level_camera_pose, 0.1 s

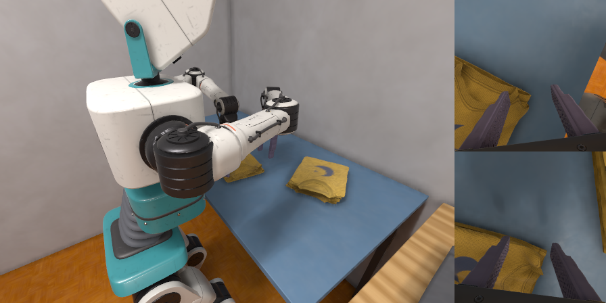R 158 472 812, -5 100 1, 50 3 -87, 66. L -1 472 680, 2 100 -4, -51 -3 -86, 66. Base. Camera 555, -2 50 87, 100 4 0
R539618453495600501550503413066 L500618420502600496449497414066 B500500500

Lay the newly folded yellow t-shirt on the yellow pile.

R538619453494600500548502412066 L499619423503600496464498407066
